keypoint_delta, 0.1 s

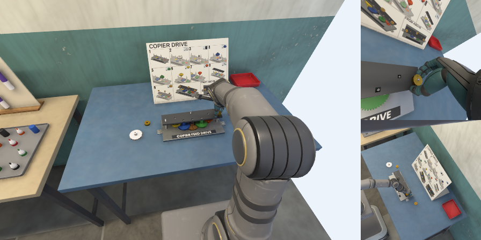R 171 500 520, -2 100 -1, 54 2 84, 32, tips 13 17 105, 20 61 106, 5 61 105. Base. Head -9 47. Camera 574, 0 73 69, 100 0 0

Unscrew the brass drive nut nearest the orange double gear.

R498500500483501526524500477t499499500i500500500m500500500 B500500500
